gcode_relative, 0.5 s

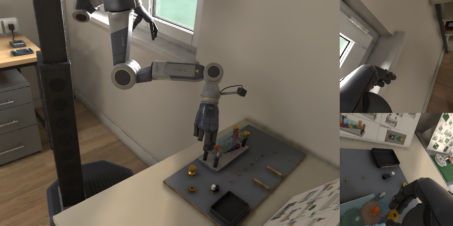R 308 -523 90, 0 1 -100, -52 -86 -1, 16, tips 16 31 124, 24 63 125, 6 63 124, -10 41 61, -21 40 55. L 315 177 252, -17 6 -98, -92 34 18, 96, tips 15 12 123, 21 -106 124, 4 -106 125, -13 -107 122, -28 -104 102. Base. Camera -163 -1142 671, 39 76 -53, 91 -41 8

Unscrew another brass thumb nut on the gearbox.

T1 G91 G1 X-1.1 Y-0.2 Z0.6 A-0.2 B-0.3 C46.0 S0.5
T1 M100 (thumb) 0.4 1.7 -1.1
T1 M100 (index) -0.1 -0.8 -0.9
T1 M100 (middle) 0.0 -0.8 -1.0
T1 M100 (ring) 0.0 0.3 -1.5
T1 M100 (little) -0.9 0.0 -2.0
T2 G91 G1 X-0.3 Y0.3 Z0.0
